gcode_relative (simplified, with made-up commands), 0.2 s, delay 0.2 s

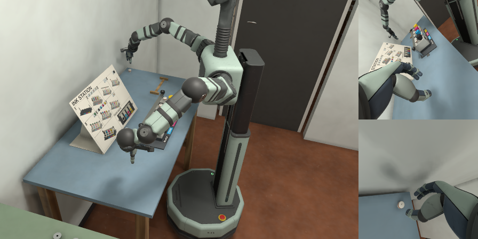R 522 -630 916, 0 0 -100, 30 -95 0, 36, tips 12 15 104, 20 64 105, 5 64 105, -8 34 55. L 454 428 1011, 0 0 -100, 0 100 0, 39, tips 13 -14 105, 20 -65 105, 5 -65 105, -8 -34 56. Base. Camera 399 1325 1864, -11 -80 -59, -99 8 7

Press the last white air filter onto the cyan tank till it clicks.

T1 G91 G1 X0.0 Y-0.4 Z-3.7 A0.2 B0.4 C-0.5 S36.6
T2 G91 G1 X-0.5 Y0.0 Z0.3 A0.0 B0.0 C0.0 S38.2
